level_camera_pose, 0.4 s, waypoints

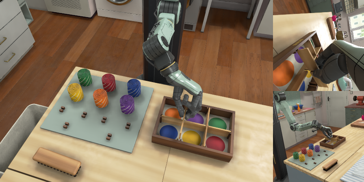R 154 714 495, -8 84 -53, 98 -3 -19, 0, tips 20 46 148, 30 65 150, 9 63 150, -14 52 68. Camera 801, -2 76 65, 100 3 0
R538678374492584447598497481000t500500500i500500500m500500500r500500500

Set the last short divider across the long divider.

R539680374493586449598497481000t504533484i497483492m497481489
